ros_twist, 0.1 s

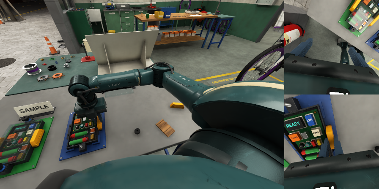R 439 -48 44, 0 -1 -100, -34 -94 1, 15. L 420 416 237, 0 0 -100, 0 -100 0, 110. Base. Head -37 44. Camera 94 -49 479, 58 -43 -69, -60 -80 0

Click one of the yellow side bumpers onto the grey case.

right_twist: {linear: {x: 0.000, y: -0.002, z: 0.020}, angular: {x: 0.00, y: 0.00, z: 0.00}}
right_gripper: {position: 0.000}
left_twist: {linear: {x: 0.000, y: 0.000, z: 0.000}, angular: {x: 0.00, y: 0.00, z: 0.00}}
left_gripper: {position: 0.110}
cmd_vel: {linear: {x: 0.000, y: 0.000}, angular: {z: 0.00}}
head: {pan: 0.00, tilt: 0.00}
